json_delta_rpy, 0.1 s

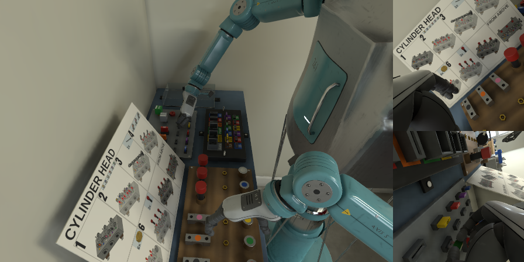R 517 -242 17, 53 4 -85, -4 100 2, 6, tips 19 31 107, 18 61 109, 6 44 67. L 306 274 147, -3 0 -100, -100 0 3, 96, tips 15 12 123, 21 -106 124, 4 -106 125. Base. Camera 374 547 647, 6 -76 -64, -100 -8 0

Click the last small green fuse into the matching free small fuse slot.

{"right": {"position": {"x": 0.0, "y": 0.0, "z": -1.0}, "grip": 0.03}}
